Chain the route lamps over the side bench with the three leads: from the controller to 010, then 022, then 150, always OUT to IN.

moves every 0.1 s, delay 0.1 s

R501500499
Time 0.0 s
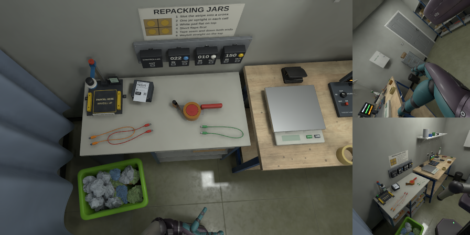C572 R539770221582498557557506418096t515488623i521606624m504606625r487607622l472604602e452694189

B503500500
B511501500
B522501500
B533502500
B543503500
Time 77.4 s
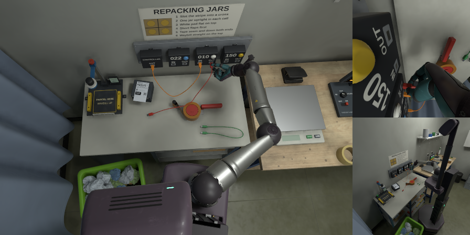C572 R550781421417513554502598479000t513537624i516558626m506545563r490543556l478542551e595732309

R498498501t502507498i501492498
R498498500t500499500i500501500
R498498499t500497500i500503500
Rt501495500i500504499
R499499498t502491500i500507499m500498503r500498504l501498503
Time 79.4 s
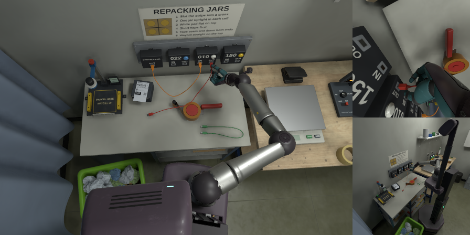C572 R549782417438511577501599486012t515527625i515566625m507543574r490540566l478540559e604723297

R498499499t500506500i500495500
hold
Rt500506500i501495500
Rt500506500i501495500
Rt500505500i501495500
Rt500506500i500495500
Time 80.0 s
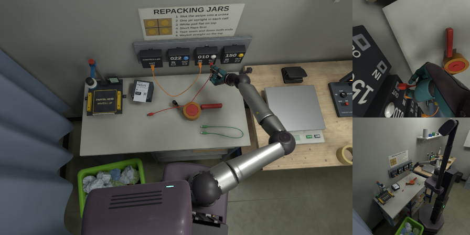C572 R549782417438511577501599486003t515534625i516561625m507543574r490540566l478540559e604723298

Rt500506499i500495500
Rt500503499i500498499
Rt501511496i502489496m500500499r500500499l501500499
Rt503521491i504480491m500500497r500500497l501500497
Rt503524490i504478490
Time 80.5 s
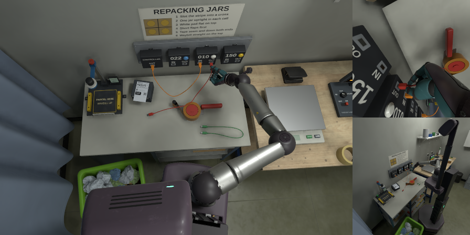C572 R549782417438511577501599486000t515538625i516557625m507543574r490540566l478540559e604723298

Rt501515494i501485494m500500497r500500497
Rt501516494i499483493m500500497r500500497l501500498
R499499499t501513495i500486495m500500497l501501498
Rm500500497r500500497l500501498
R499499499t502514495m500500497r500500497l500500498
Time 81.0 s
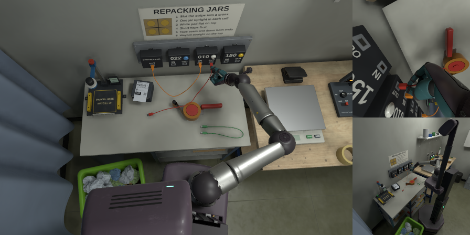C572 R549782417438511577501599486000t514539624i516556625m507543568r490540561l479540555e604723298

R499497502m500500497l500500498
R499496505m500500497r500501497l500501498
R499495508
R499494510t503517494i503483493m500501498l500501498
R499494512t504520492i504480491r500501499
